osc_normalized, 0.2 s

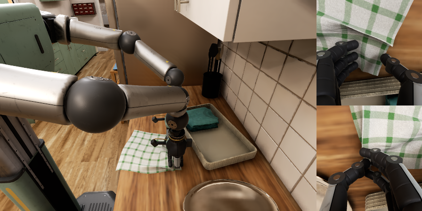R 585 -79 940, 0 1 -100, 1 100 1, 0, tips 0 -7 144, 23 -7 143, 0 8 149, -23 -5 144. L 588 78 936, -1 0 -100, 3 100 0, 40, tips 0 30 145, 23 -27 146, 0 -28 146, -23 -28 147. Base. Camera 524 -529 1524, 0 84 -55, 100 -3 -4

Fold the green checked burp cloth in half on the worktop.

[0.000, 0.000, 0.000, 0.000, 0.000, 0.000, 1.00, 0.000, 0.000, 0.000, 0.000, 0.000, 0.000, 0.000, 0.000, 0.000, 0.000, 0.000, 0.000, 0.060, -0.001, -0.026, 0.000, 0.000, 0.000, 0.36, 0.000, 0.000, 0.000, 0.000, 0.000, 0.000, 0.000, 0.000, 0.000, 0.000, 0.000, 0.000, 0.000, 0.000, 0.000]
